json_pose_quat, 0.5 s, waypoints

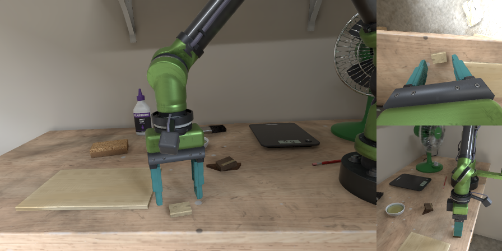R 420 69 42, 0 0 -100, 97 25 0, 62. Camera 366 444 284, 7 -95 -29, -100 -6 -6
{"arm": {"position": [0.420, 0.069, 0.042], "rotation": [0.000, -0.614, -0.789, 0.000], "gripper": 0.062}}

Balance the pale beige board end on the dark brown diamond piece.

{"arm": {"position": [0.420, 0.068, 0.014]}}
